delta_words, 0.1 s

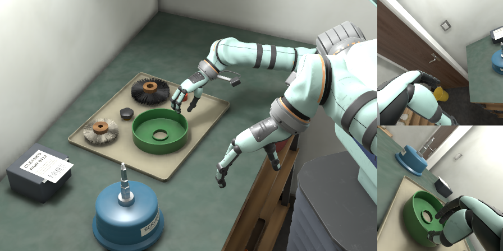R -8 1073 1346, -26 95 -16, -82 -30 -48, 26, tips 13 20 104, 18 59 105, 4 59 105. L 104 703 714, 0 100 0, 95 0 30, 81, tips 13 10 103, 18 -89 104, 3 -90 105. Base. Camera 1147, 0 64 76, 100 0 0

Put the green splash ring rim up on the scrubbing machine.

R down 5 near 1 tipaway 0t500500500i500500500m500500500 L right 0 B500500500
